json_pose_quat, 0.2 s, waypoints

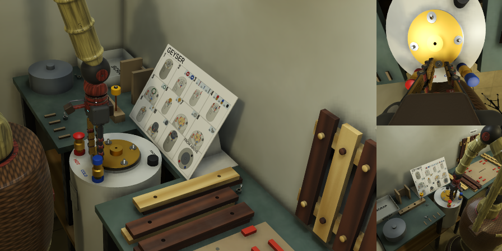R 359 58 66, 0 0 -100, 0 -100 0, 29. Base. Camera 5 -1181 986, 40 75 -54, 90 -43 7
{"arm": {"position": [0.359, 0.058, 0.066], "rotation": [0.002, 1.000, 0.001, -0.001], "gripper": 0.029}, "base": [0.000, 0.000, 0.000]}

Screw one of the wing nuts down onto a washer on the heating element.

{"arm": {"position": [0.368, 0.076, 0.126], "rotation": [0.002, 0.998, 0.058, 0.000]}, "base": [-0.001, 0.001, 0.000]}
